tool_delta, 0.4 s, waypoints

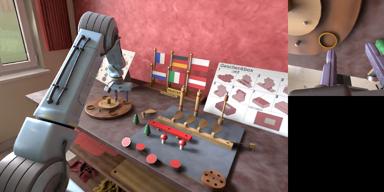R -130 394 842, 0 100 0, 99 0 -11, 44. Base. Camera 500, 1 41 91, 100 -3 0

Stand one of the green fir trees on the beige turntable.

R436568504500499472500 B500500500
